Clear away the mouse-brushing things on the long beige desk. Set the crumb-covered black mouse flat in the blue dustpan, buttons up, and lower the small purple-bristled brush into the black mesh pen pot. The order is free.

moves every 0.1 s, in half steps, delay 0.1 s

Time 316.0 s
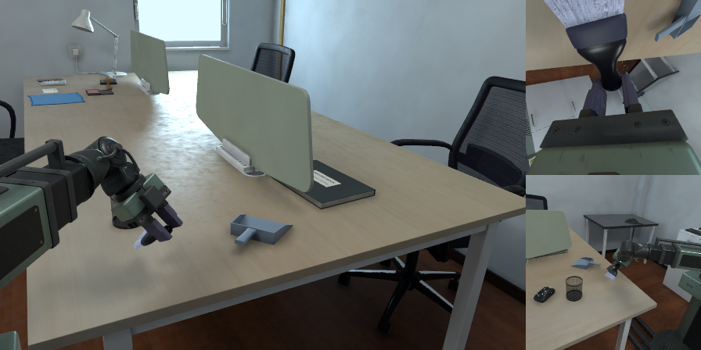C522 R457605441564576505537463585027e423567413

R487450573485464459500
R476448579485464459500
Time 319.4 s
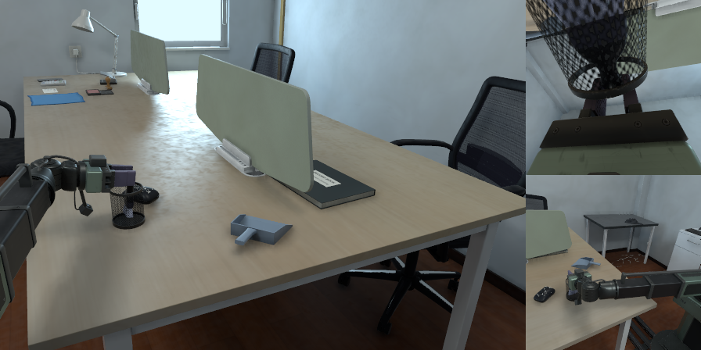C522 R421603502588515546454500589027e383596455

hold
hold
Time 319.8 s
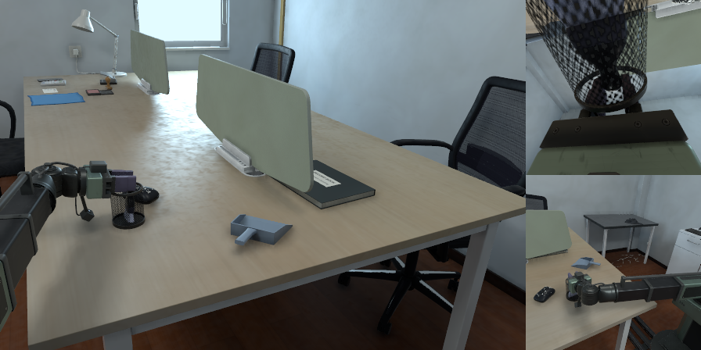C522 R421605502588513546454500589027e383598455

R500500500500500500510
hold
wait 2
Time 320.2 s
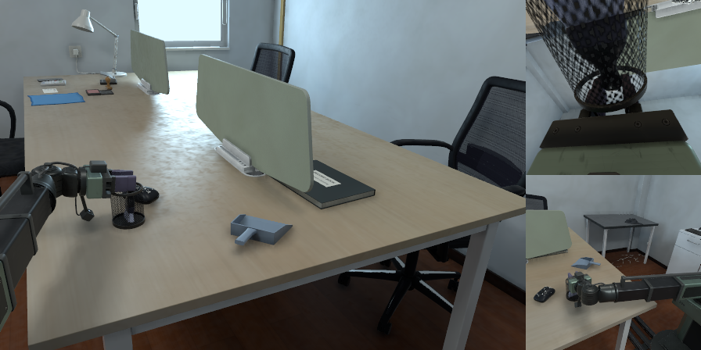C522 R421605502588513546454500589027e383598455

hold
hold
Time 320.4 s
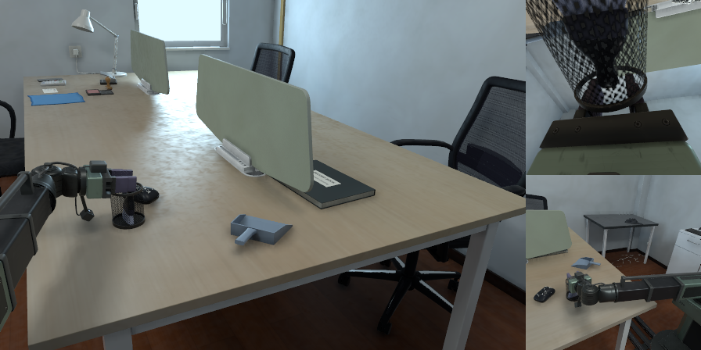C522 R421605502588513546454500589037e383598455

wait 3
R500492500e500492500
R500478500e500478500
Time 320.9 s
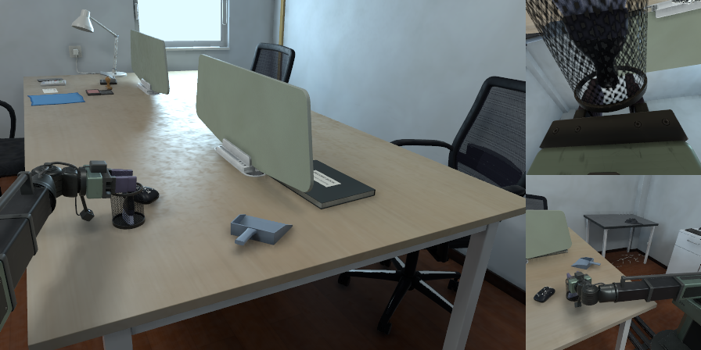C522 R421605502588513546454500589037e383598455

R499464498e500464500
R500454500e500458500
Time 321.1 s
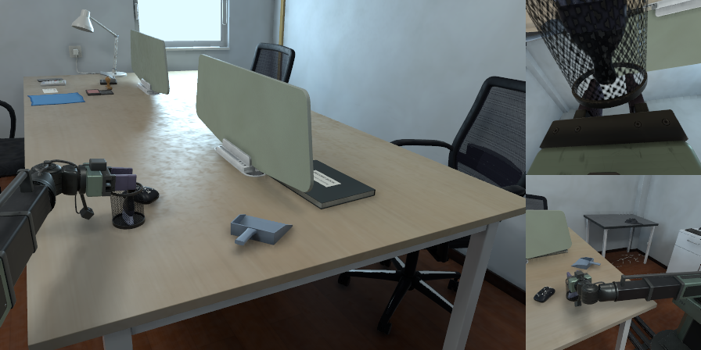C522 R421602502588513546454500589037e383594455

R500444500e498456501
R500446500e498458501
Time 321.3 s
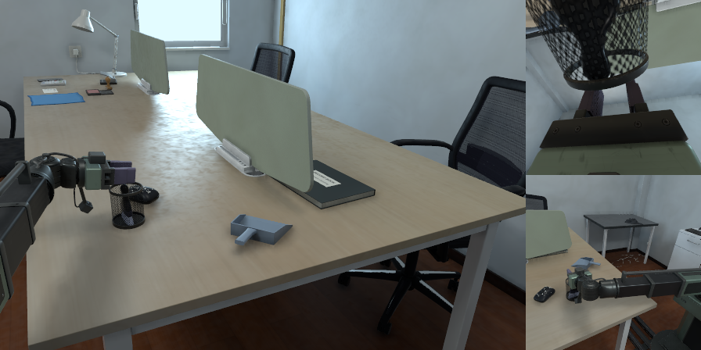C522 R421596502588513546454500589037e383589455

R500450500e500458500
R500450500e500458500
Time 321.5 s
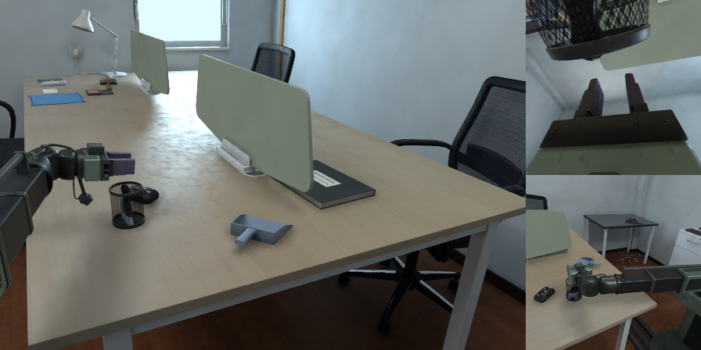C522 R421591502588512546454500589037e383584455

R500450500e500458500
R500452500e500458500
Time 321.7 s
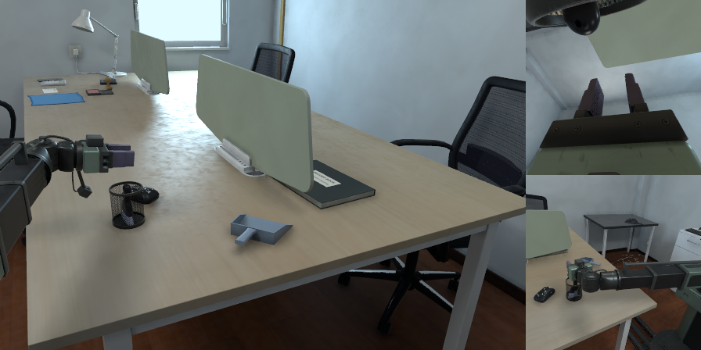C522 R421586502588512546454500589037e383579455

R500454500e500458500
R500452500e500458500
